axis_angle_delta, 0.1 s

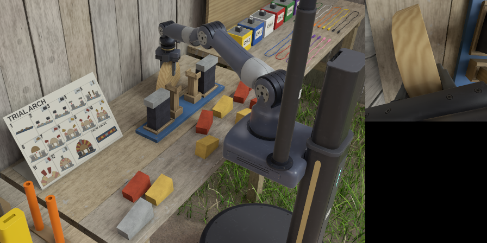R 707 -223 103, 0 0 -100, -94 -34 0, 45. Base. Camera -467 1276 1197, 47 -65 -59, -81 -59 1

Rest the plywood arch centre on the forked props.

position: 0.0 0.0 1.7; rotation: 0.24 -0.80 0.56 0.2; gripper: 3.6
base: 0.0 0.0 0.0
